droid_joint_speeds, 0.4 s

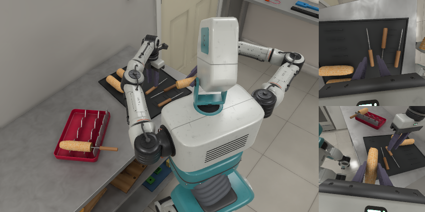R joints 88 67 -87 106 -55 61 -55, 451 -163 121, 7 70 -71, 100 -9 0, 40. L joints 97 -8 -105 35 107 -87 -26, 584 -10 66, -1 1 -100, -93 -37 1, 36. Torso joints 329. Base. Camera -488 435 1134, 62 -28 -73, -42 -91 -2

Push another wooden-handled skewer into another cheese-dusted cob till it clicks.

[0.00, 0.00, 0.00, 0.00, 0.00, 0.00, -0.01, 0.72, -0.01, -0.02, 0.01, -0.04, 0.00, 0.00, -0.03, 0.72, 0.000, 0.000, 0.000, 0.000]
